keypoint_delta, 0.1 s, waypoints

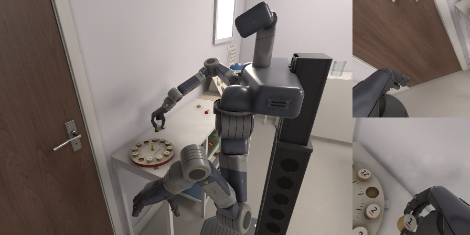R -129 543 1052, 0 100 0, -93 0 36, 24, tips 15 26 124, 25 63 126, 6 65 125, -10 40 59, -21 40 53. L -74 500 411, 0 100 0, 97 0 -23, 96, tips 15 12 123, 21 -106 124, 4 -106 125, -13 -107 122, -28 -104 102. Base. Camera 1430, -2 42 91, 100 4 0

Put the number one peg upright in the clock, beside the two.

R464499465488499507513500493t504527491i497486496m499487495r500501498l500501499 L499500499501500501501501502 B500500500
